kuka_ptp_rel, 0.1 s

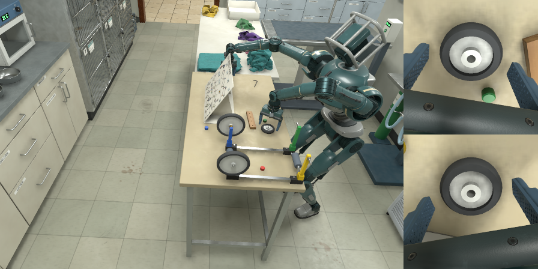R joints 101 62 -120 50 -73 78 60, 488 -591 859, 0 0 -100, -97 -25 0, 98. L joints 119 4 -131 98 -59 52 117, 418 8 858, 0 -1 -100, 71 -71 0, 98. Torso joints 328. Base. Camera 1127 1149 1882, -19 -73 -66, -97 23 4

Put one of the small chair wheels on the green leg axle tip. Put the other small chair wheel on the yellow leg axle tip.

R: PTP_REL {A1 -1.17, A2 -0.30, A3 0.10, A4 -0.36, A5 0.35, A6 -0.91, A7 -0.11}
L: PTP_REL {A1 -1.21, A2 -0.05, A3 -0.15, A4 -0.29, A5 -1.20, A6 -0.38, A7 0.52}
